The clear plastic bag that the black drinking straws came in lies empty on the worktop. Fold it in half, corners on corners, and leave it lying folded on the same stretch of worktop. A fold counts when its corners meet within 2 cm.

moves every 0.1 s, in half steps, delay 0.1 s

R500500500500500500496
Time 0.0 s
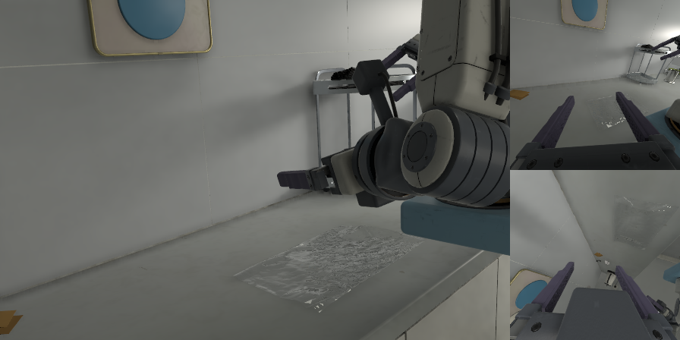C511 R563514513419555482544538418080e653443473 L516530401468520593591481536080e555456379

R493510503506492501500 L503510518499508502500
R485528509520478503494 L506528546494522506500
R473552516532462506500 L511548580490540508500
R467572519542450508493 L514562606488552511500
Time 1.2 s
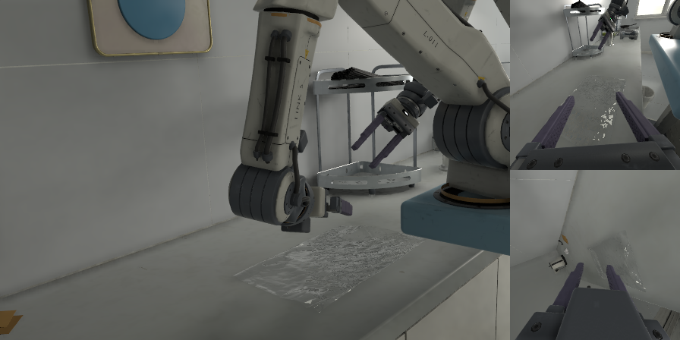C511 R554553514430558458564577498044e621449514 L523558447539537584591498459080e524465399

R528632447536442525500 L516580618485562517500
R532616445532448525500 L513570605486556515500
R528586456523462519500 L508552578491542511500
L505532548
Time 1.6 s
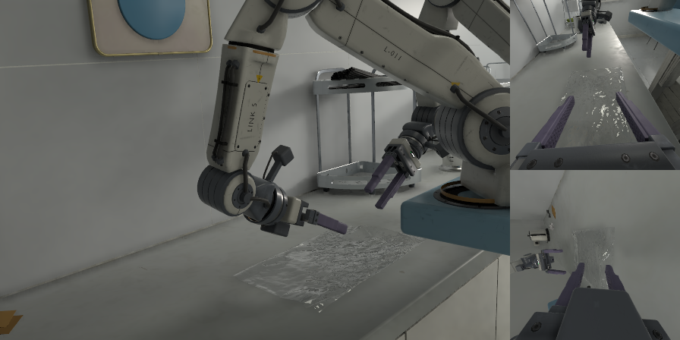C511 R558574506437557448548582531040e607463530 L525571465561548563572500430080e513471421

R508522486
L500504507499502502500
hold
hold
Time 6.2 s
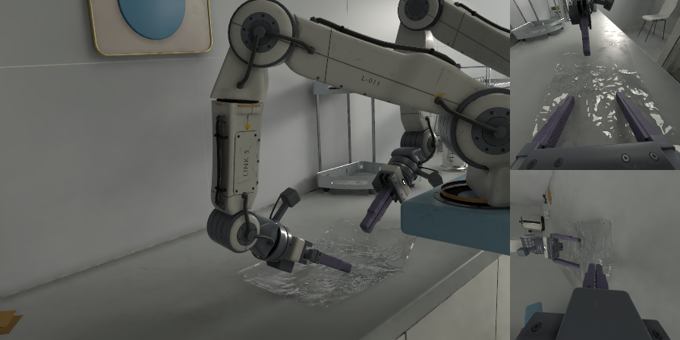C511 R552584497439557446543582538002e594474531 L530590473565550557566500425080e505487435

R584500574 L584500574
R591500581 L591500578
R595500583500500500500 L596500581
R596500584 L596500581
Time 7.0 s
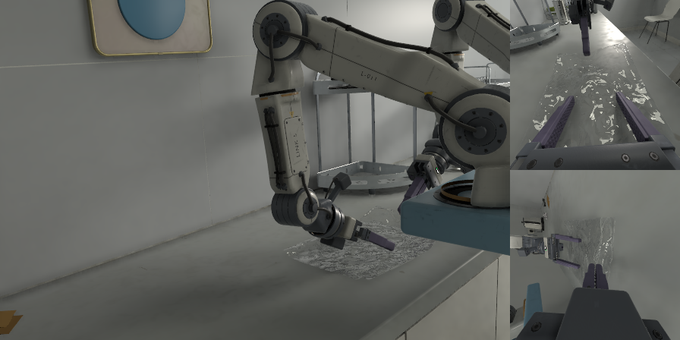C511 R577584520438557446543582538002e619474549 L556591496565550557566500425080e515485459

R546500540 L547500539
R527500521
hold
L502500504500500500500
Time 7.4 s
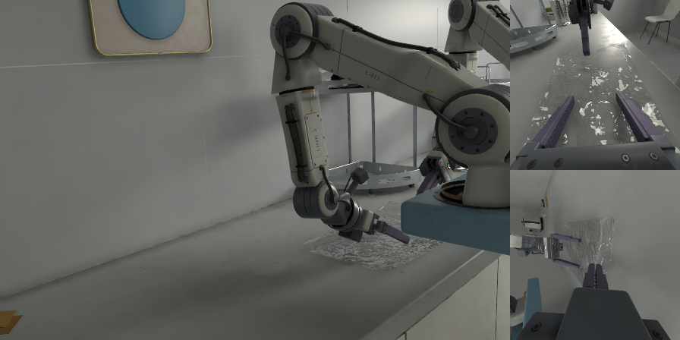C511 R586584527439557446543582538002e628475552 L565591503565550557566500425080e521485469

hold
hold
hold
L495498497
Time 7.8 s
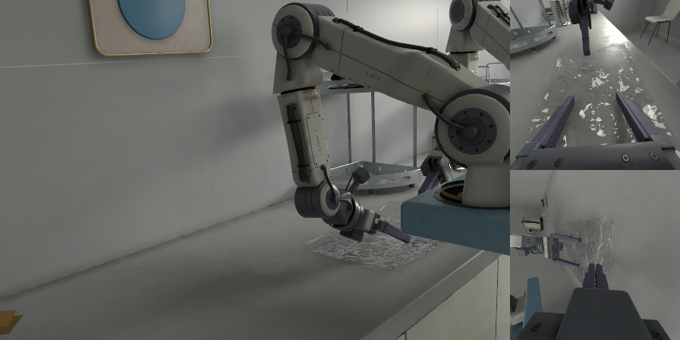C511 R587584527439557446543582538002e628475552 L565591504565550557566500425080e522485469

R497496501502502497500 L492498495
R490474494512502489500 L492502495
R482448487522500476500 L495506497
R474428477530500467500
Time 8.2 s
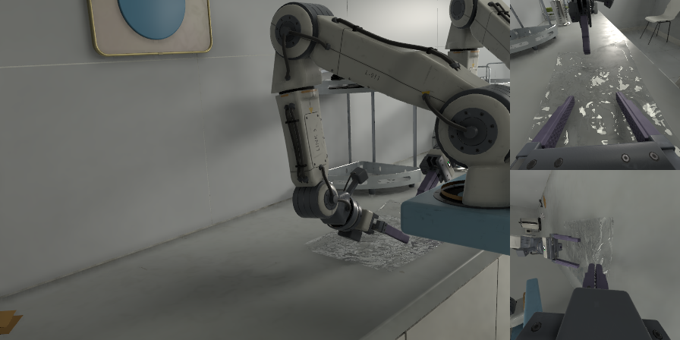C511 R586582527440561448546580540002e628473550 L564591503565550557566500425080e521485468

R469422471533500462500 L499504497
R463424465534500460500
R456428461534500460500
R452436456534500460500
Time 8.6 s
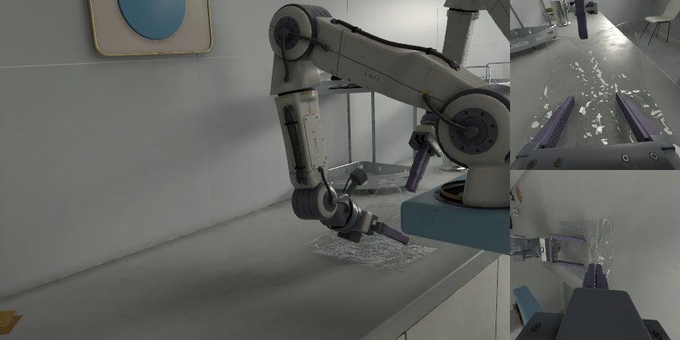C511 R581571523455580460560560553002e623454527 L564591503565550557566500425080e520486468

R447442453534500460500
R445450452536500461500
R443458452536502461500
R441466451536502461500
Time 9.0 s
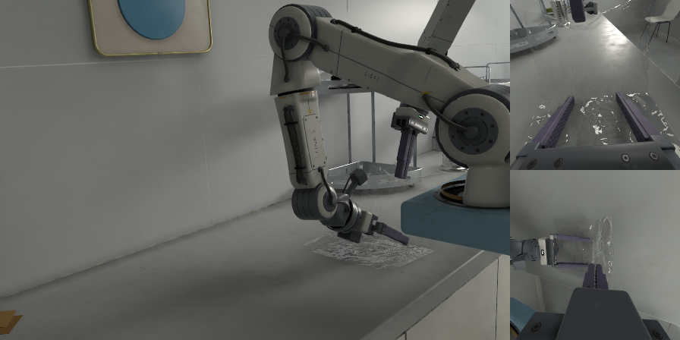C511 R573562515475594476570535563002e624445504 L564591503565550557566500425080e520486468

R437476449536502461500
R437484449536502461500
R437494449537502460500
R437502449539502461500
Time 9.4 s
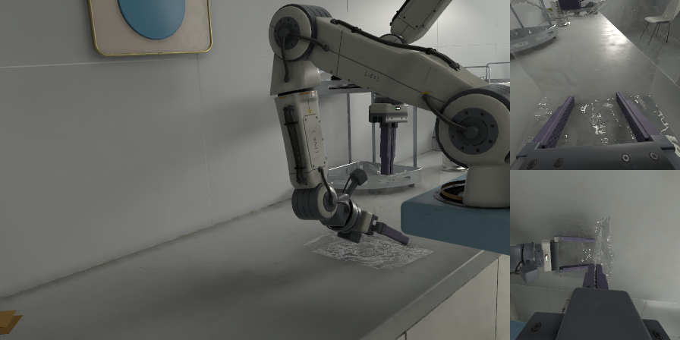C511 R564559507495600495574507567002e620445495 L564591503565550557566500425080e520486468

R441508451538502462500
R453510461530502471500 L496492495
R468510473520502479500 L483482485
R475512480515502483500 L451468458
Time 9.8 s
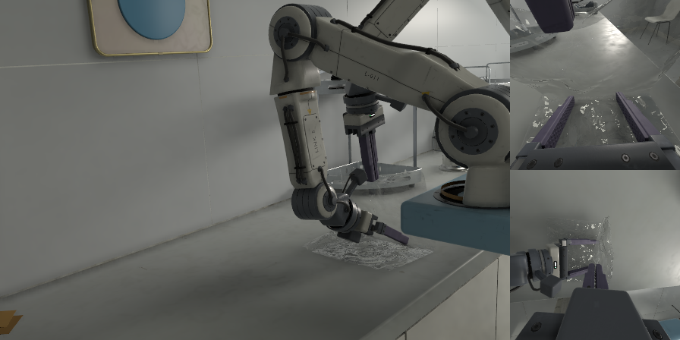C511 R555560500516598514573479565002e602452488 L563590502565550557566500425080e520485467

R474514477517500480500 L416460426
R466522472523500474500 L382458398
R460530466529500469500 L363460379
R458540462532500464500 L354464368
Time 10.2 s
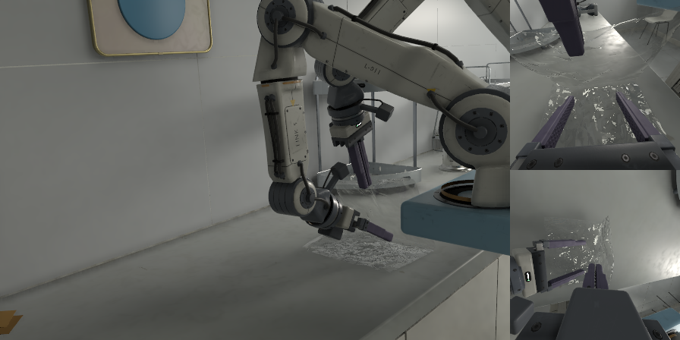C511 R551562496526594523571466562002e595456485 L551585492565550558566500425080e516480456

R456548461534500460500 L349466363496500502500
R460556463535500458500 L347468360495500504500
R460560466538500458500 L347468360
R467566470538500458500 L348468362495502504500
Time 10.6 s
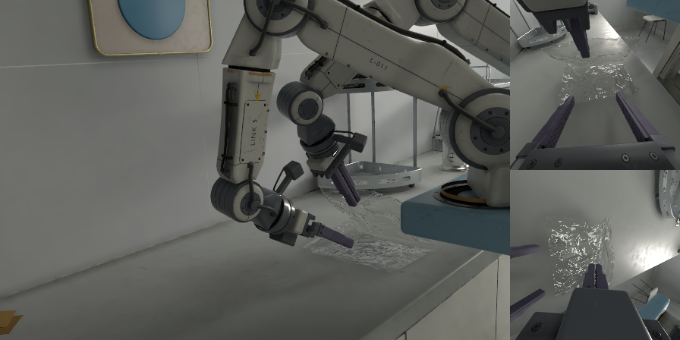C511 R543570490547578541559438552002e574480475 L524579469563552557567501425080e509477429

R469570474538500458500 L349468363495502504500
R478572479532500464500 L355468369492502505500
R483572482528498470500 L364468377
R490566489517498480500 L383470394495500504500
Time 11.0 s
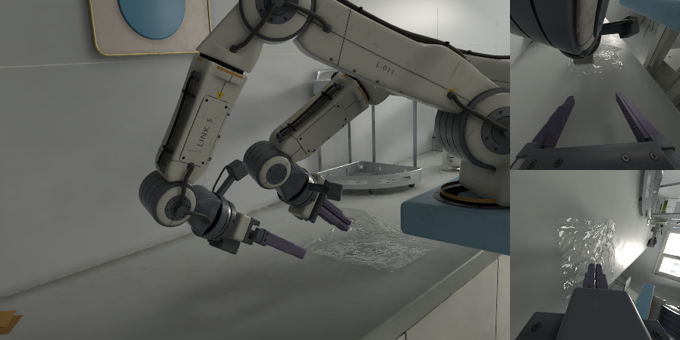C511 R539581486561558553544419538002e564511468 L501574448563555555566500425080e507481416

R494558491 L405472415495500504500
R498540496505500496500 L439480443
L467490470
hold
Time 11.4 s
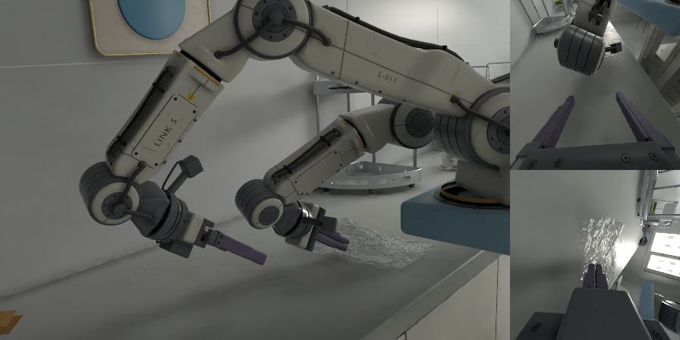C511 R538588485564553556540415535002e563525466 L490570438562557554566500425080e505485411

hold
hold
hold
R500496500498500499512
R498490496497500501500
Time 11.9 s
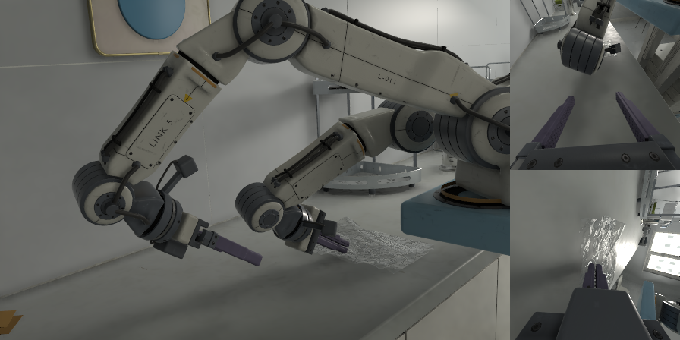C511 R538589485564553556540415535002e563527466 L489570437562557554566500425080e505486411

R489484488491500506500
R478480479486500515500
R468470473476500527500
R464458468467500538500
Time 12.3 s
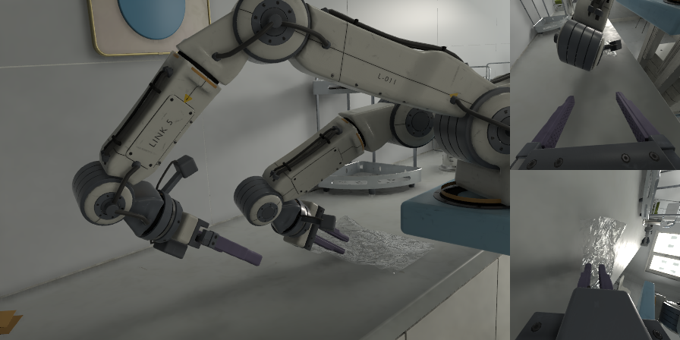C511 R537587484562556554542417537014e563524466 L489570437562557554566500425080e504486411

R468436473458500549500
R479420480451500556497 L503498502499500502493
R498412496446502560500 L523496512499504502500
R516412512444502564500 L545494526498506503484
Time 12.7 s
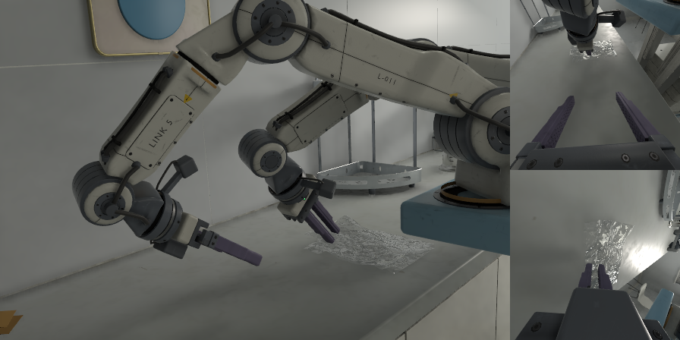C511 R531579480547578541558438552011e567498469 L489570437562557554566500425080e505486411

R525432528445502562500 L571494542498510503500
R528456539447502561500 L591492554497512505489
R525478544450500558500 L610490566497516505500
R521490549451500556497 L621488574497518505488
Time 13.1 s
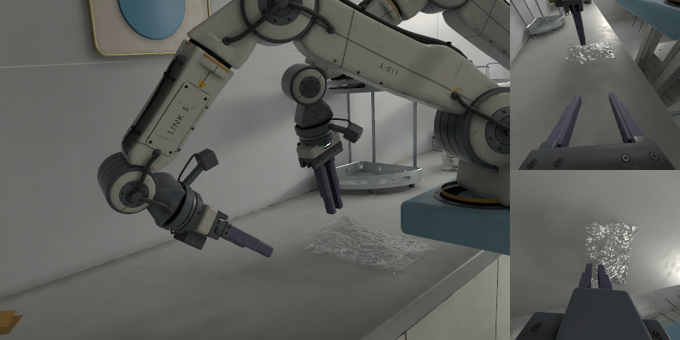C511 R534568482517598514573478565011e584466480 L497570442563559551563500422053e508479415

R519492549453500553500 L628488575496520507500
R518492551455502552500 L628488575496518507500
R516490550459502550500 L624488573496518507489
R516490550460502548500 L617488569497516505500
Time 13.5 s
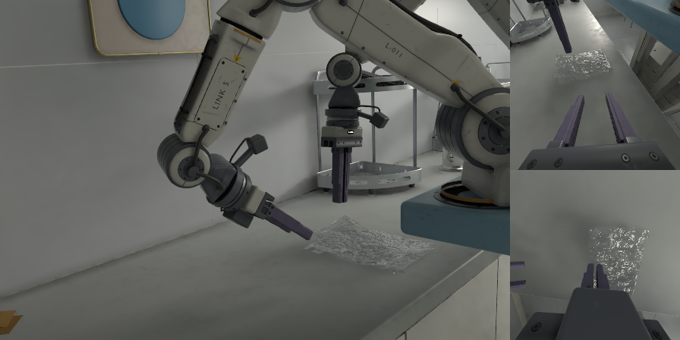C511 R537566490485598484573522564005e601453494 L519568455566563542554500416030e519465427

R517488548461500547495 L612490566497516505491
R516488550460500548500 L611490564497516505500
R514484549459500550500 L612490566497516505493
R508486540469502542500 L606490561497516505500
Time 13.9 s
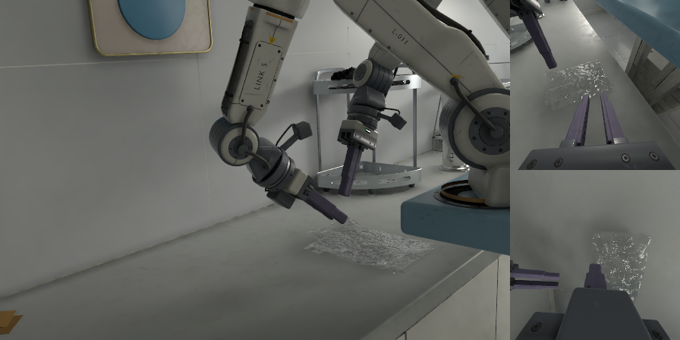C511 R541565498463585464565552556000e606452505 L537566466567565535546500411014e528459436

L595490555498514503500
R500494512 L567492537
L537496521
R499500502499500502500
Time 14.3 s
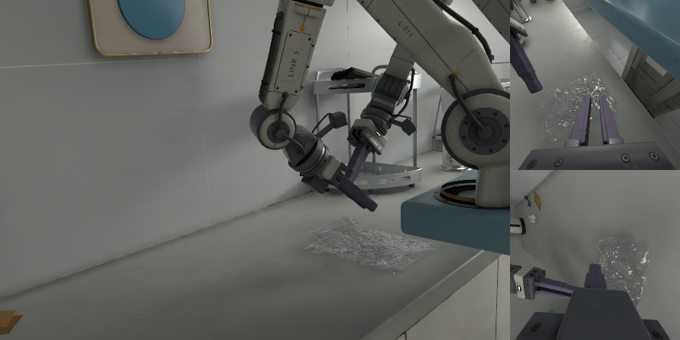C511 R541563502450575456556566549000e606453509 L550565473568567530540500408014e535456441

hold
L502500501
hold
L502500501
R490512494500496500500 L516510505500498500500
